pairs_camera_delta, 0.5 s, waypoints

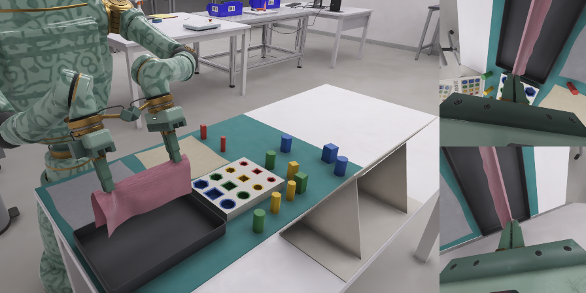R -241 84 713, 25 94 22, 62 2 -78, 2. L -110 27 816, 24 95 21, -62 -1 78, 2. Base. Camera 1367, 1 -87 -49

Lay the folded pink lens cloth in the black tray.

R: position x=+52 y=+85 z=-45 rotation rx=-4.6 ry=+2.0 rz=-2.5 grip=+3 | L: position x=+55 y=+84 z=-46 rotation rx=-4.1 ry=+2.0 rz=-2.8 grip=+2 | base forward=+0 left=+0 turn_left=+0.0
